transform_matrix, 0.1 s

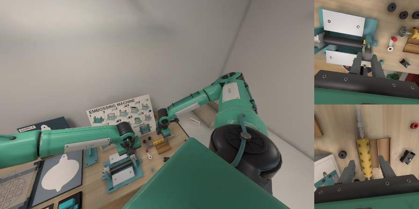R 402 -386 72, 0 0 -100, -96 27 0, 57. L 415 -153 137, 0 -1 -100, -31 -95 0, 23. Base. Camera 116 -61 750, 54 -52 -66, -69 -73 0
right matrix: -0.273 -0.962 -0.004 0.402 -0.962 0.273 0.001 -0.386 0.000 0.005 -1.000 0.072; gripper: 0.057
left matrix: 0.949 -0.314 0.004 0.415 -0.314 -0.949 -0.006 -0.153 0.006 0.005 -1.000 0.137; gripper: 0.023
base: 0.000 0.000 0.000

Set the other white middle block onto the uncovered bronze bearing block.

right matrix: -0.273 -0.962 -0.004 0.403 -0.962 0.273 0.002 -0.386 0.000 0.005 -1.000 0.072
left matrix: 0.949 -0.314 0.004 0.416 -0.314 -0.949 -0.006 -0.153 0.005 0.005 -1.000 0.116; gripper: 0.000
